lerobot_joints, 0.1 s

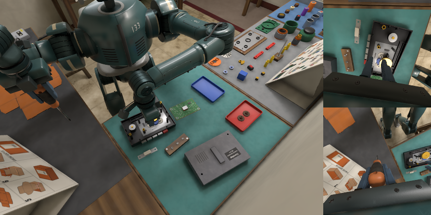R joints 133 70 -91 121 -54 116 -123, 291 -295 250, -3 0 -100, -3 100 0, 32. L joints 103 13 -96 97 -78 86 -3, 407 -14 82, 0 0 -100, -100 -7 0, 24. Torso joints 264. Base. Camera 756 -77 676, -53 18 -83, 39 92 -5
{"right_j1.pos": 132.6, "right_j2.pos": 70.0, "right_j3.pos": -91.1, "right_j4.pos": 120.7, "right_j5.pos": -54.0, "right_j6.pos": 115.6, "right_j7.pos": -122.7, "right_grip.pos": 29, "left_j1.pos": 103.3, "left_j2.pos": 13.1, "left_j3.pos": -95.7, "left_j4.pos": 96.8, "left_j5.pos": -77.5, "left_j6.pos": 86.1, "left_j7.pos": -3.2, "left_grip.pos": 22, "t1.pos": 263.7, "forward.pos": 0.0, "left.pos": 0.0, "turn_left.pos": 0.0}

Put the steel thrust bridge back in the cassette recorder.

{"right_j1.pos": 132.6, "right_j2.pos": 70.0, "right_j3.pos": -91.1, "right_j4.pos": 120.6, "right_j5.pos": -53.9, "right_j6.pos": 115.6, "right_j7.pos": -122.7, "right_grip.pos": 0, "left_j1.pos": 101.8, "left_j2.pos": 6.6, "left_j3.pos": -95.9, "left_j4.pos": 82.7, "left_j5.pos": -78.1, "left_j6.pos": 87.2, "left_j7.pos": -10.6, "left_grip.pos": 22, "t1.pos": 263.7, "forward.pos": -0.2, "left.pos": 0.0, "turn_left.pos": 0.0}
